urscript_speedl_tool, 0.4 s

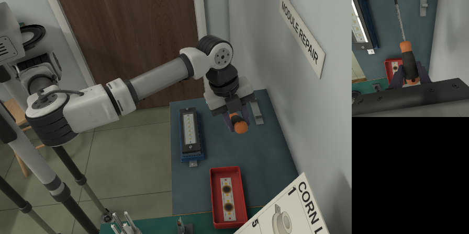R 70 598 555, 21 97 -8, 96 -19 22, 33. Camera 759, -11 70 71, 99 16 0

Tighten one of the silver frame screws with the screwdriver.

speedl(in_tool([0.106, -0.115, -0.127, -0.29, -0.97, -0.46]), a=5)
rq_move(190)
